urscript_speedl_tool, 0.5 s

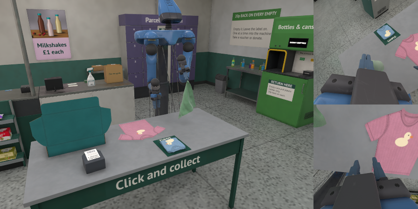R -4 661 1766, 6 99 -12, -70 -5 -71, 40. L 256 401 1754, 15 67 -72, -90 40 19, 1. Base. Camera 830, 0 34 94, 100 1 0

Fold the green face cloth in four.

speedl(in_tool([-0.013, 0.003, -0.007, 0.00, 0.00, 0.00]), a=5) # right
rq_move(147) # right
speedl(in_tool([0.023, 0.024, 0.008, -0.03, 0.01, -0.64]), a=5) # left
rq_move(252) # left
set_base([0.000, 0.000, 0.000])
